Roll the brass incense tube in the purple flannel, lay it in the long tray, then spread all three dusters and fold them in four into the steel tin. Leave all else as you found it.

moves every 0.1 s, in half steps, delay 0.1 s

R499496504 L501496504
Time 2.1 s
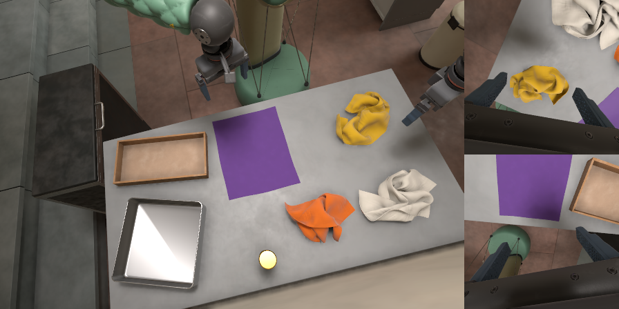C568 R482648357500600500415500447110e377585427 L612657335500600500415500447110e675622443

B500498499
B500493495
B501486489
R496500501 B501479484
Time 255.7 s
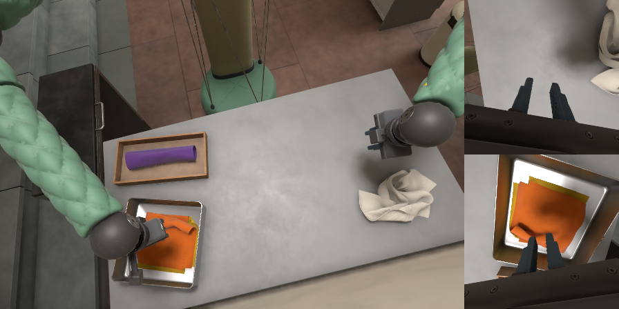C568 R433676257500600501410500457015e362577355 L581671321495596527511528405029e641581416

R513504499500466500500
R511506498500466500500
R512506501500466500500
R514506501498466500500
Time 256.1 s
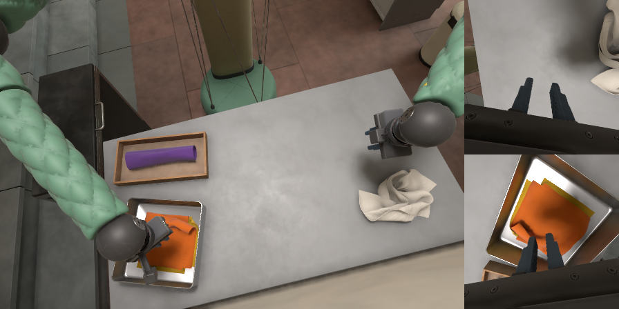C568 R435678256500600501423501436015e364579354 L581671321495596527511528405029e641581416

R514506501498466500500e535520483
R514510501500466500500
R515510499500466500500
R515512499500466500500
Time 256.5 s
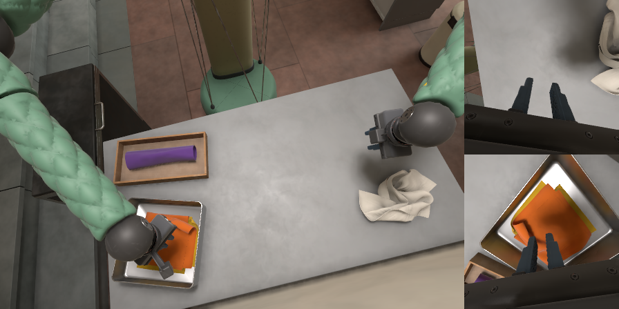C568 R438680256500600500442501419015e366580353 L581671321495596527511528405029e641582416

R513514499500468500500
R512518501500466500500
R510520502500466500500e536526486
R506522501498466500500
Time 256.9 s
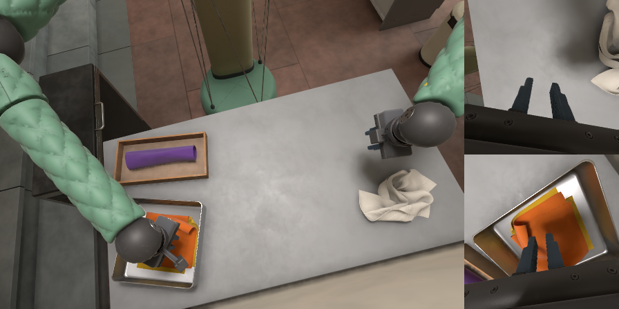C568 R441685255500600501464501407015e368584351 L581671321495596527511528405029e641581416

R503526503500466500500
R501540506506472499500
R501546504511478498500
R501544504511484498500
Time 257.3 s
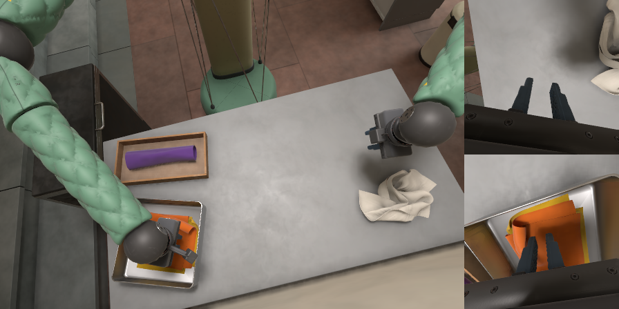C568 R442692255500600504485504401015e371588350 L581671322495596527511528405029e640581416

R501534504508488500500
R499526504e542532487
R499522504
R500514502
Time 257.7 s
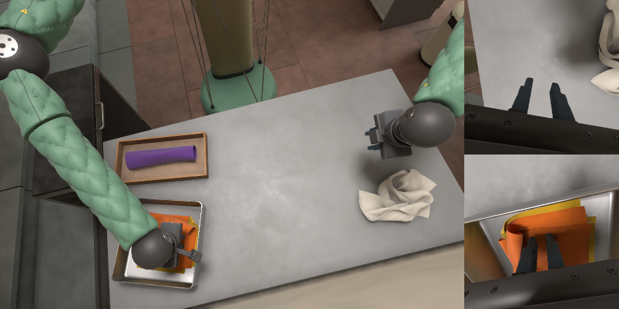C568 R442700256500600509492509401015e375594349 L581671321495596527511528405029e641581416

R499510504
R499506504
R500504502
hold
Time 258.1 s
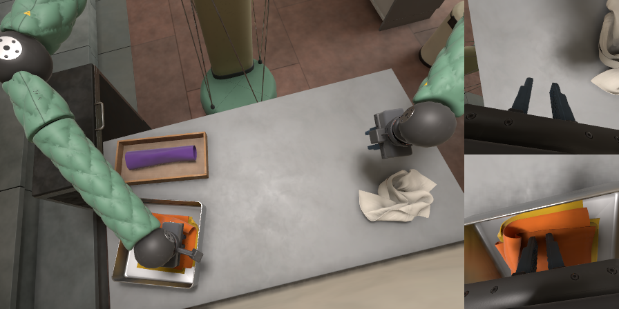C568 R442702256500600508492508401016e376596349 L581671321495596527511528405029e641581416

R500498502500500500497
R499496504500500500496
R499496504500500500508
hold
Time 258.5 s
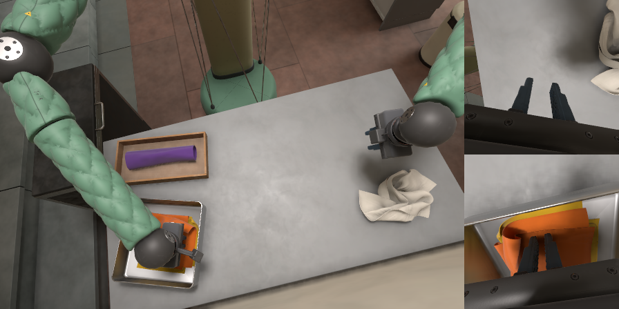C568 R442703256500600509492509401011e376596349 L581671321495596527511528405029e641581416

R500498502500500500503
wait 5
R498498502
hold
hold
hold
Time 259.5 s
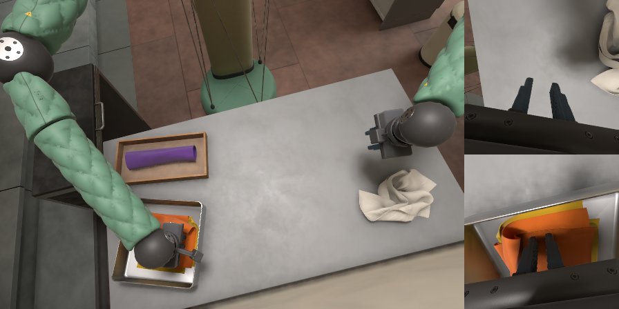C568 R442703256500600509492509401014e376596349 L581671321495596527511528405029e641581416

hold
R499500504498500500510
R498500510496500499500
R498498516494500501522
R500498518494500501500
R500498518496500501512
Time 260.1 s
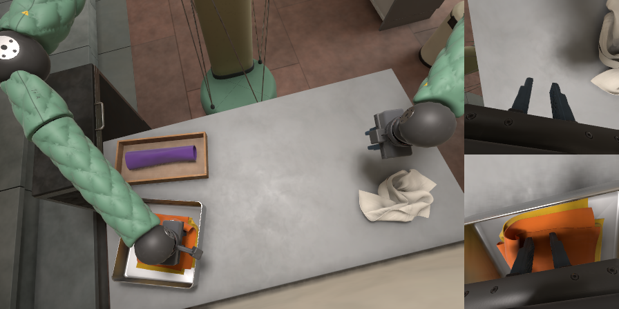C568 R442703257501600506492506400036e374596350 L581671321495596527511528405029e641581416

R500498516
R501498515498500500513
R500498516498500500500
R500498516498500500512
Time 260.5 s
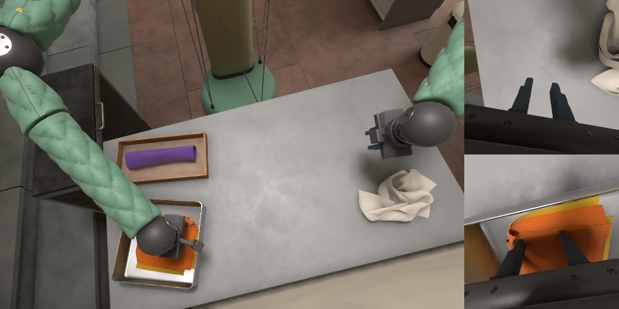C568 R442703260500600504492504400060e371594351 L581671321495596527511528405029e640581416

R500498516e516508493
R500498516500500500513
R500498516
R500500516500500500510
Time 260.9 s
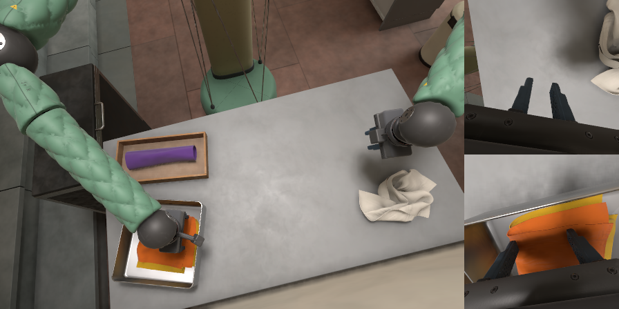C568 R442703263500600503492503400084e369593351 L581671322495596527511528405029e640582416

R500498516
R499498514500500500506
R500498510
R499498506500500500500
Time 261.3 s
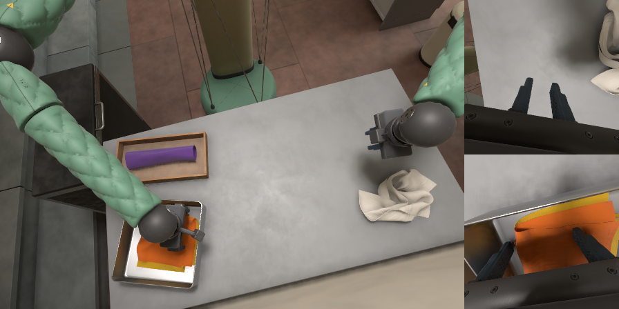C568 R443703266500600502492502400100e366592352 L581671321495596527511528405029e640582416

hold
hold
hold
R500492502 L498502498494494499500
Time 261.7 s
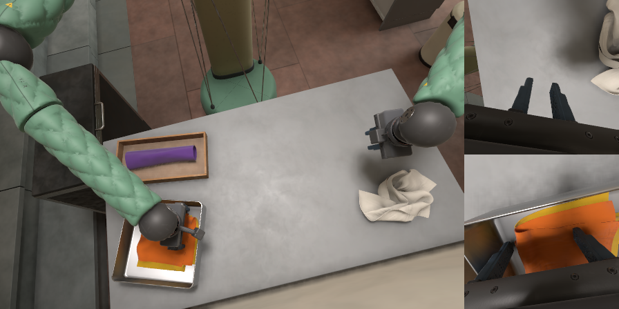C568 R443703266500600502492502400100e366592352 L581671321495596527511528405029e640582416

R499484504 L498510491488490497500
R499476504 L498518483481484494500
R500470502 L497522479477480493500
R500468502 L496528474475478492500
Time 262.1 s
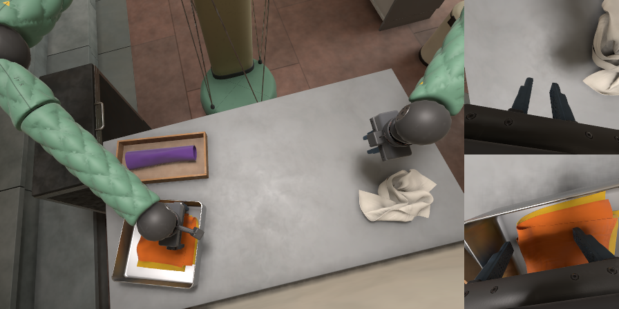C568 R442700267500600502492502400100e365591353 L581674318496598517520518404029e641582416

R500470502500500500493e521496490 L498530471475478492500
R500472502 L497532469473478492500
R502470500500500500486 L497532467474480490500
R500470500 L499536467476480488500
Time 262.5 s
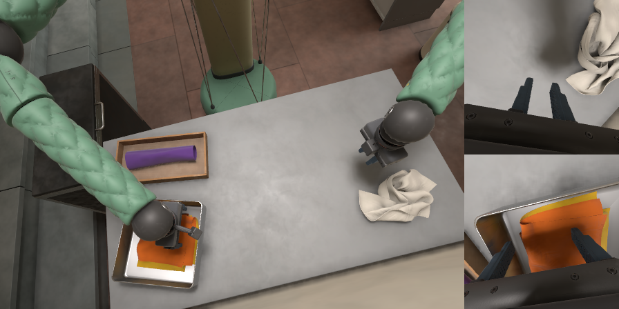C568 R442695267501600502492502400086e365587353 L580681312500600499536499407029e642584417

R500468498500500502492 L498536463476478486500
R500470498 L499540461476478486500
R502470498500500500495 L499542459478478487500e462522459
R502472498 L501540461480480489500e461524456
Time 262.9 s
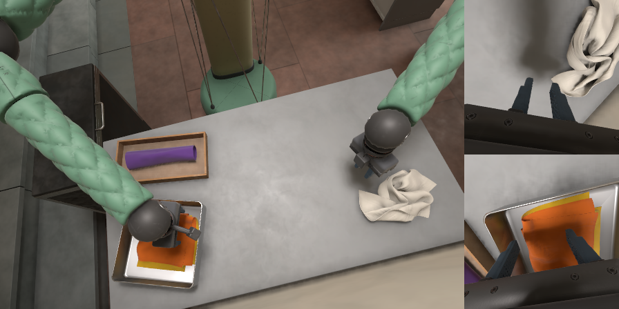C568 R443689266500600502492502400073e364585353 L580690303511598483549480415029e638586413

R502474498500500500497 L498532465482482490500
R502480500 L500526473486486491500
R502486500 L500518482489492493500
R502490502 L502510492495496497500
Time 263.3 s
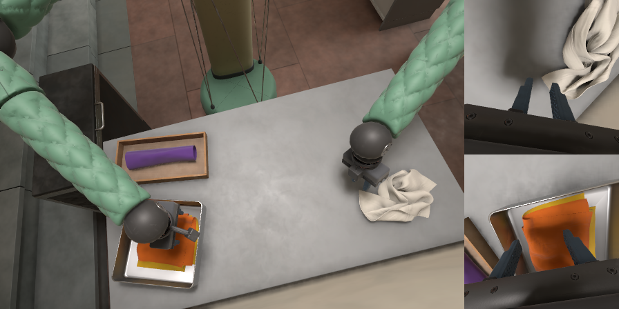C568 R443685265500600502492502400070e364583353 L580697296520594474557467424029e633589407

hold
L502496502
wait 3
L502498500
L502500498
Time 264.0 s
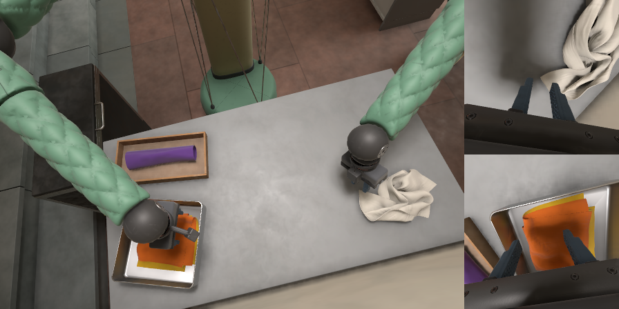C568 R443684265500600502492502400070e364583353 L580698295521594473557466425029e632590406

hold
hold
hold
L497498497500492500500
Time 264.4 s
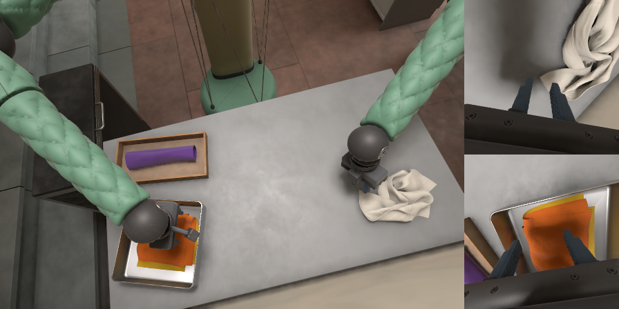C568 R443684265500600502492502400070e364583353 L580699295521594473557466425029e632590406

L494500490500484500500
L491502484502478502500
L491504484503472503500
L493506486503468503500
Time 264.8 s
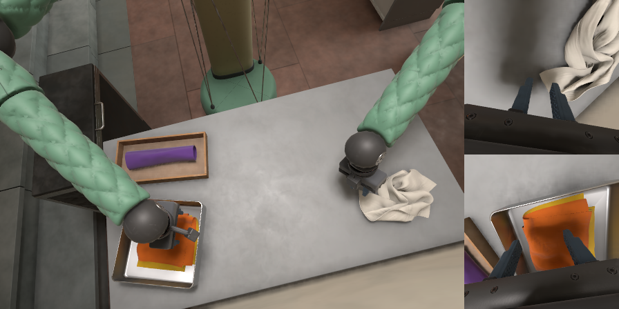C568 R443684265500600502492502400070e364583353 L579699292524594477566467433029e629592403

L498508489502468502500
L503508495501468504500
L509508498501468504500
L511508498503472505500
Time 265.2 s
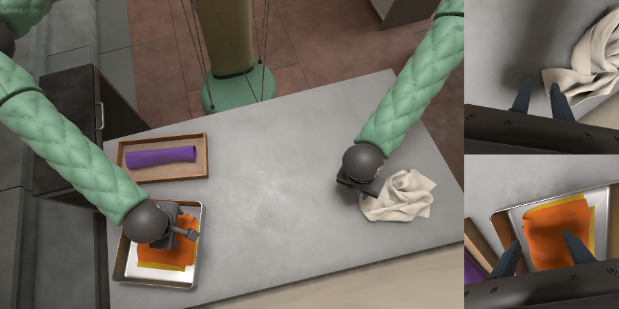C568 R443684265500600502492502400070e364583353 L579702290526595485581470450029e624595399

L512510501503476505500
L511508505501482504500
L509504504500488502500
L512500501502494502500e482514488
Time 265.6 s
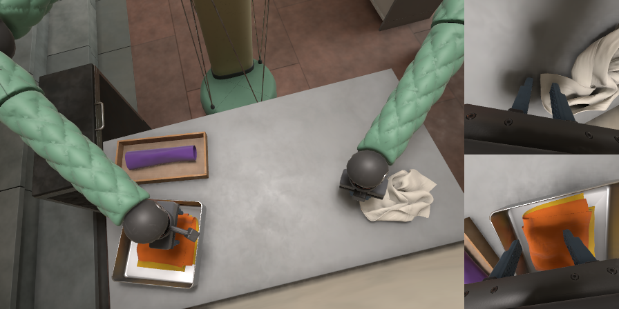C568 R443684265500600502492502400070e364583354 L581704290525596490589473463029e622598398

L513500499501498504500e484516488
L513500497501500504500e486518491
L513500499501500504500
hold
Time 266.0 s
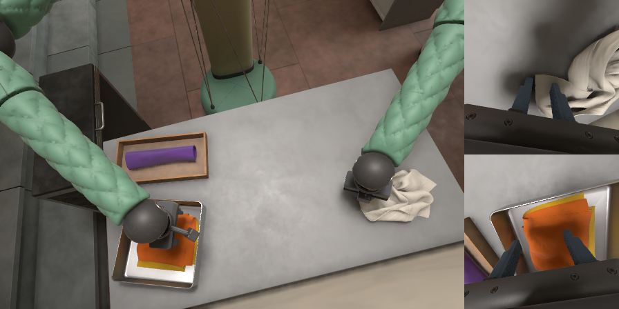C568 R443684265500600502492502400070e364583354 L583705289523597492590476464029e623598398

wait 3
L502498502
hold
hold
L502496502
hold
hold
L504496501
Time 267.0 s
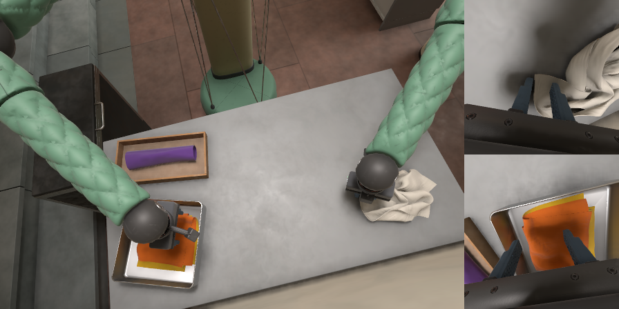C568 R443684265500600502492502400070e364583354 L584705289522597492591477465029e623598398

L508498500502500502500
L506498499504500509500
L502500500506500518497
L497504505509500525500
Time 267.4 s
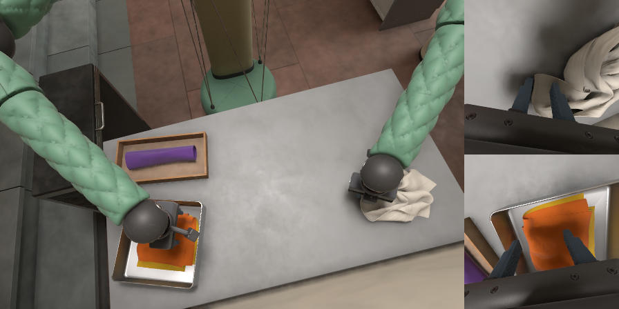C568 R443684265500600502492502400070e364583354 L585705288517598494592482464029e623599399

L494508507509500525500
L495502505505500515500
hold
hold
